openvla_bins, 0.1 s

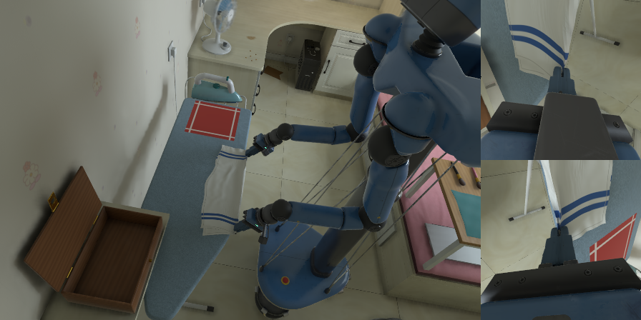R 40 -33 1556, -70 41 59, -70 -54 -46, 3. L -10 268 1288, -69 40 60, 71 54 46, 2. Base. Camera 2036, 14 -65 -75

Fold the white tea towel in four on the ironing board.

129 128 128 128 128 128 59 129 128 128 128 128 128 60 128 128 128
